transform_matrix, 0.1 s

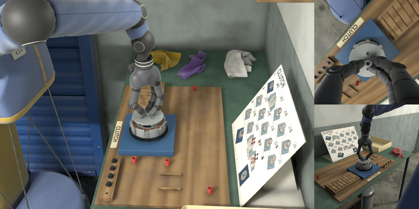R 653 -102 928, 0 0 -100, 61 79 0, 9, tips 0 -16 175, 15 16 177, -15 16 177. Base. Camera 1049 -1318 1805, -23 80 -56, 96 26 -3
matrix: -0.791 0.612 0.003 0.653 0.612 0.791 0.000 -0.102 -0.002 0.002 -1.000 0.928; gripper: 0.009; thumb: 0.000 -0.016 0.175; index: 0.015 0.016 0.177; middle: -0.015 0.016 0.177
base: 0.000 0.000 0.000

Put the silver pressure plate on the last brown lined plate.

matrix: -0.791 0.612 0.003 0.653 0.612 0.791 0.001 -0.102 -0.002 0.002 -1.000 0.929; gripper: 0.000; thumb: 0.000 -0.015 0.175; index: 0.015 0.015 0.177; middle: -0.015 0.015 0.177
